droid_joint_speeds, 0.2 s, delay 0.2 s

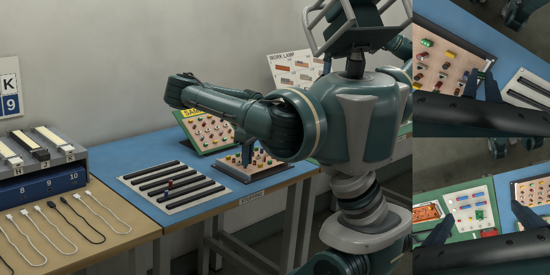R joints 129 76 -93 120 -63 115 -130, 311 -332 309, 0 0 -100, 0 100 0, 110. L joints 96 20 -106 110 -89 75 -74, 367 26 64, -1 0 -100, -27 96 0, 15. Torso joints 352. Base. Camera -688 1099 732, 71 -60 -37, -64 -77 3

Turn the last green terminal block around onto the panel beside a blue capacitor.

[0.00, 0.00, 0.00, 0.00, 0.00, 0.00, 0.00, 0.00, -0.07, -0.06, -0.04, -0.05, -0.09, -0.07, -0.15, 0.89, 0.000, 0.000, 0.000, 0.00]
